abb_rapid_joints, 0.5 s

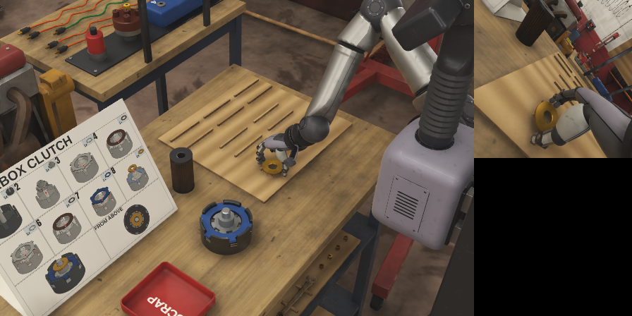R joints 125 22 28 128 38 50 -49, 447 -81 865, 3 0 -100, 100 -5 3, 61, tips 13 3 105, 20 76 106, 6 76 105, -8 34 55. Torso joints 773. Base. Camera -187 890 1938, 45 -59 -67, -79 -61 0
MoveAbsJ [125.0,22.4,27.6,128.0,37.8,49.6,-49.2], vmax, fine, tool0;
g_MoveTo 60.5;
Set_thumb [12.6,2.6,104.9];
Set_index [20.0,75.9,105.8];
Set_middle [5.5,75.5,105.2];
Set_ring [-8.3,34.0,55.1];
Set_torso [773.3];
Set_base [0.0,0.0,0.0];

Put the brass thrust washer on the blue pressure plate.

MoveAbsJ [124.9,22.4,27.5,127.7,37.9,49.4,-49.3], vmax, fine, tool0;
g_MoveTo 53.7;
Set_thumb [12.6,5.1,104.9];
Set_index [20.0,73.4,105.8];
Set_middle [5.5,71.0,105.2];
Set_ring [-8.3,34.0,55.2];
Set_base [-0.2,0.0,0.0];
